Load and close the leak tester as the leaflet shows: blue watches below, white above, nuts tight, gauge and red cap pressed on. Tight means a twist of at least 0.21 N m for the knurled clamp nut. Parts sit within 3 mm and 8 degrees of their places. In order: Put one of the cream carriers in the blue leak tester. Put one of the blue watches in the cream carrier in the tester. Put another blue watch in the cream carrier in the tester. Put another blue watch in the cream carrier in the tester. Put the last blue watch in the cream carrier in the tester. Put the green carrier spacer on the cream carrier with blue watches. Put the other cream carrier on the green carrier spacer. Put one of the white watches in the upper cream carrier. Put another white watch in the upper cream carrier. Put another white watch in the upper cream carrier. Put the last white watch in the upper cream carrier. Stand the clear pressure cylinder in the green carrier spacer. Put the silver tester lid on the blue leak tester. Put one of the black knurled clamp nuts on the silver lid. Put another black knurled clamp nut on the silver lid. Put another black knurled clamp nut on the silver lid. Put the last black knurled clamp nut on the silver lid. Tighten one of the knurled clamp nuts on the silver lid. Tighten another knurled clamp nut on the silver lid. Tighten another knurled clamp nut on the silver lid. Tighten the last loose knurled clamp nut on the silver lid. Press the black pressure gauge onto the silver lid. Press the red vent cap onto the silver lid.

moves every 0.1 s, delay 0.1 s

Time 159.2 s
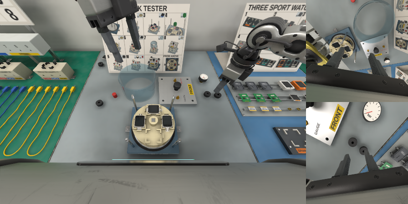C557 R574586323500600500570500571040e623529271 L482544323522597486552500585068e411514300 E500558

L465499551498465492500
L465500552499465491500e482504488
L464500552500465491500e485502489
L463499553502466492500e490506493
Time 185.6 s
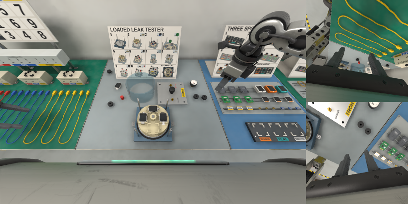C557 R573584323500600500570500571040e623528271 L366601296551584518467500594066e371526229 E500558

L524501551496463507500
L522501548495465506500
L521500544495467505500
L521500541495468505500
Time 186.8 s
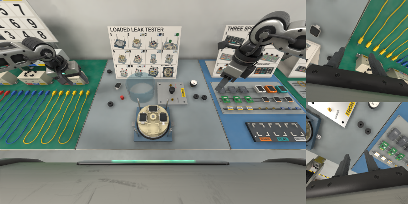C557 R573584323500600500570500571040e623528271 L405602347493598520407500464066e379529269 E500558

L557502522492457495500
L558507523493458493500
L556516523495460492500
L546530520497467494500
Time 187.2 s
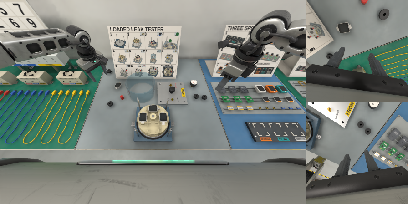C557 R573583323500600500570500571040e623528271 L430604358494600504447500415066e397531292 E500558

L533538517498475495500
L518533511499486497500
L507522505501495498500
L501510501501499499500
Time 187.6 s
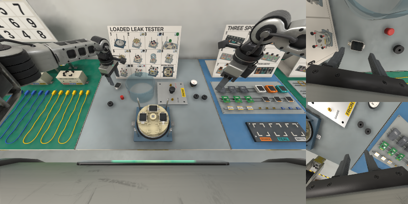C557 R573583323500600500570500571040e623528271 L442618364499600499475499403066e414540301 E500558

hold
hold
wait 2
L500508500
L501517499501499500500
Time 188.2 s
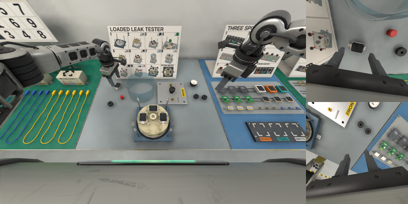C557 R573583323500600500570500571040e623528271 L442619364500600500476500403066e415541301 E500558

L501520498
L500517499
L500511500
L501506500500500500460
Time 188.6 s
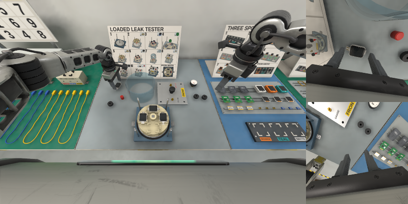C557 R573583323500600500570500571040e623528271 L442627363500600500477501403066e416545301 E500558

L500502501500500500460
L500500500500500500460
L500500500500500500490
L500500500500500500490
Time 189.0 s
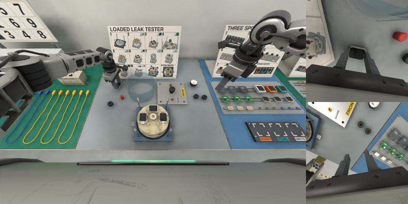C557 R573583323500600500570500571040e623528271 L442628363500600500477500403041e417546301 E500558

L500500500500500500490
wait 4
L500491500
L501480499500502500500
L503465495500509500500
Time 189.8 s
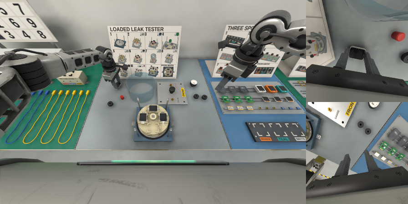C557 R573583323500600500570500571040e623528271 L442625363500600501476501403041e417545301 E500558

L508453490500517500500
L514445482500531500500
L520444474499543500500
L523449469499550501500
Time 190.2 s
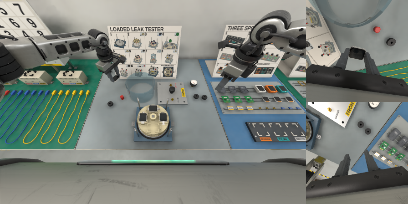C557 R573583323500600500570500571040e623528271 L447605358500600501444501417041e408535299 E500558

L524458467499553501500e491477496
L525474467499554500500e493484496
L525489467499555500500
L525497467499555500500
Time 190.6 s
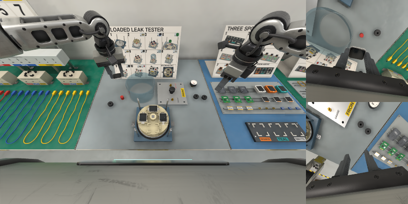C557 R573584323500600500570500571040e623528271 L458590344500600501402500483041e403526297 E500558

L525499468499554500500
L524500468499553500500
L525500468499553500500
L525500468500554500500e509497506
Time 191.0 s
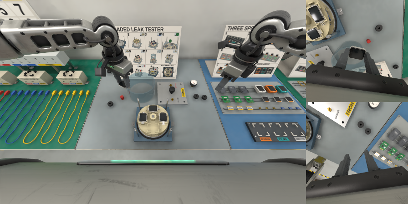C557 R573584323500600500570500571040e623528271 L468589329500600500420500561041e404526297 E500558

L524500468500554500500e511496507
L524500468499554500500
L524500468499553500500
L525500468499553500500
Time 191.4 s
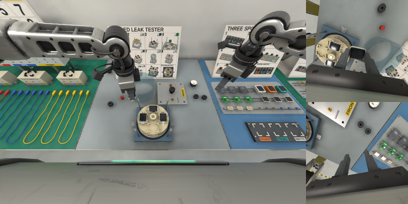C557 R573584323500600500570500571040e623528271 L479589315500600500491500600041e409525300 E500558

L525500468499554500500
L525500468500554500500
L524500468500553500500e527497511
L524502468499553501500e530498511
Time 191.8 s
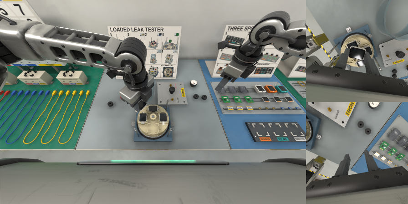C557 R573584323500600500570500571040e623528271 L490589301500600500566500575041e418526305 E500558

L523506470499552500500e531501509
L520519474500543500500
L515529480500533500500
L509529488500520500500
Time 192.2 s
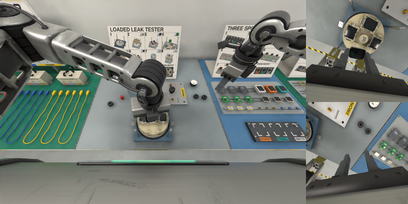C557 R573584323500600500570500571040e623528271 L500595289499600501599501514041e431526309 E500558

L503521496500508500500
L501511499
hold
L500500500500500500500
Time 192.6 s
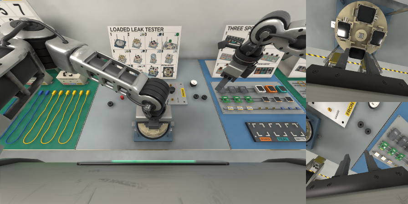C557 R573584323500600500570500571040e623528271 L502603287499600500600501501041e435532309 E500558

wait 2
L499505500
L499510499499499499500
L500512499
L500510500
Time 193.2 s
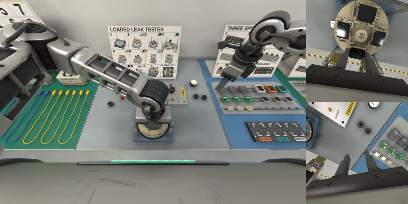C557 R573584323500600500570500571040e623528271 L501605286500600500600500501041e435533309 E500558

L500507500
L500506500
L500505500
L500503500
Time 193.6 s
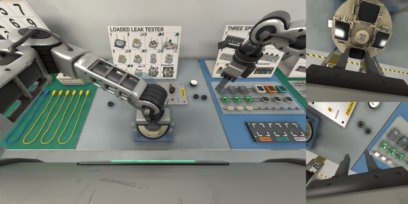C557 R573584323500600500570500571040e623528271 L501608286500600500600500501041e435535309 E500558

hold
hold
L500500500500500500510
L500500500500500500507
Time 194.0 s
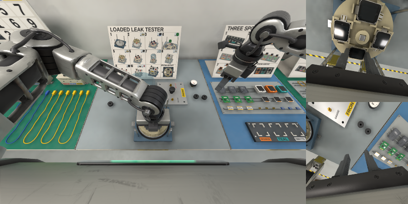C557 R573584323500600500570500571040e623528271 L501609286500600500600500501041e435536309 E500558

hold
hold
L500496500
L500489500
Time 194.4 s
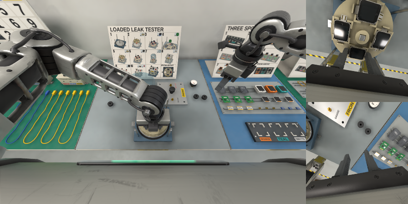C557 R573584323500600500570500571040e623528271 L501609286500600500600500501048e435536309 E500558

L499479503500496500500
L497468509500490500500
L495468519500479500482
L492478530500467501500
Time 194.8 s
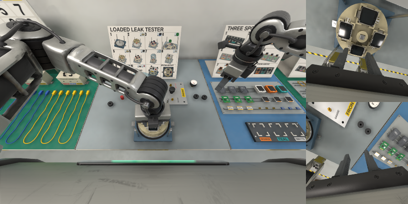C557 R573584323500600500570500571040e623528271 L501600288500600500600500509048e433531309 E500558

L489489539500458500500
L487497544500452500500
L487500545500450500500
L487500546500450500500
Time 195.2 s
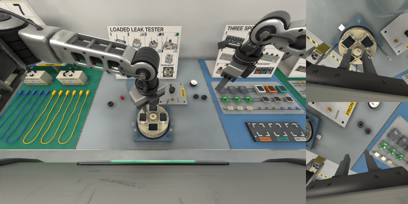C557 R573584323500600500570500571040e623528271 L496594304500600500577500564030e425528307 E500558

L487500546500450500500e494498498
L488501545501451500500
L489507540501456500500
L491518531500465500500
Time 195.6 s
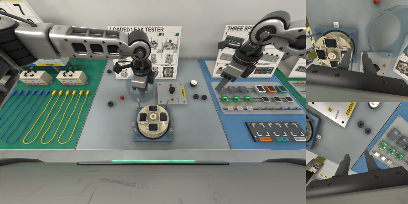C557 R573584323500600500570500571040e623528271 L491594324500600499512501599030e422528306 E500558

L494523520501477500500
L498521510501489500500
L500514503
L500507500
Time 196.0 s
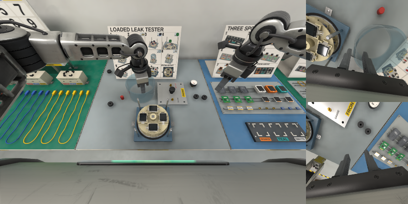C557 R573584323500600500570500571040e623528271 L488602334501600500474501597030e423533306 E500558

hold
L500500500500500500500
hold
hold
L501503497
